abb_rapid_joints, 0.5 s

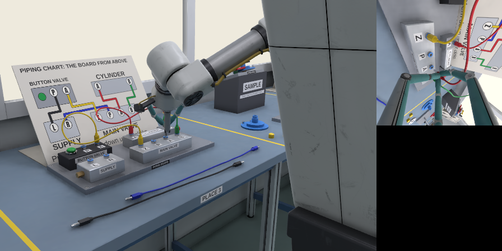R joints 88 47 -120 107 29 -77 118, 695 -329 900, 60 -43 -68, 56 -38 74, 1, tips 0 -3 195, 8 2 197, -9 2 197. Torso joints 383. Base. Camera -70 268 1187, 71 -64 -29, -67 -75 1
MoveAbsJ [88.1,47.0,-120.0,107.3,28.6,-77.0,118.1], vmax, fine, tool0;
g_MoveTo 1.3;
Set_thumb [0.0,-3.1,194.6];
Set_index [8.4,1.6,197.3];
Set_middle [-9.2,1.9,197.1];
Set_torso [383.5];
Set_base [0.0,0.0,0.0];

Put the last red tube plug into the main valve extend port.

MoveAbsJ [86.8,46.9,-120.2,106.8,26.7,-76.7,119.5], vmax, fine, tool0;
g_MoveTo 14.8;
Set_thumb [0.0,7.0,191.1];
Set_index [-15.1,-8.4,186.2];
Set_middle [14.2,-8.2,186.5];
Set_base [0.0,-0.1,0.0];
